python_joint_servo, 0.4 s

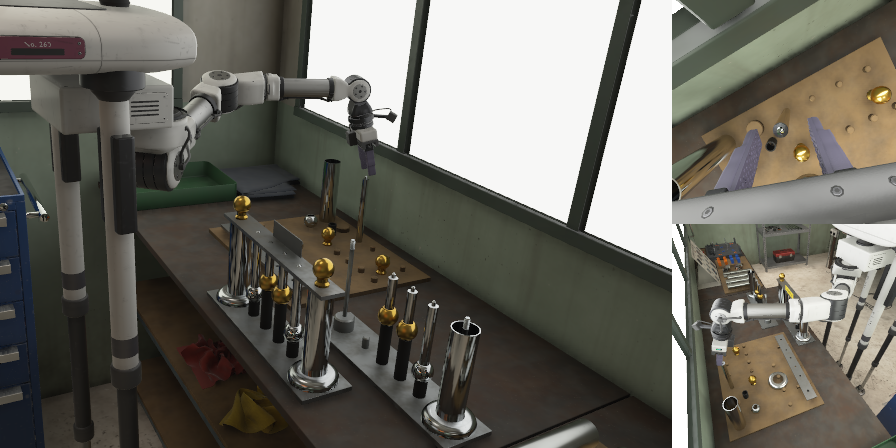R joints -46 105 94 70 75 77 -2, 903 97 1058, 24 -10 -97, -36 -93 0, 51. Torso joints 684. Base. Camera -270 -1229 1563, 59 72 -36, 79 -60 9
arm.servo_j([-0.811, 1.827, 1.633, 1.221, 1.316, 1.340, -0.037])
arm.gripper.move(0.051)
torso.move(0.684)
base.move(0.000, 0.000, 0.000)

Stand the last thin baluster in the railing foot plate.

arm.servo_j([-0.806, 1.826, 1.638, 1.202, 1.322, 1.340, -0.039])
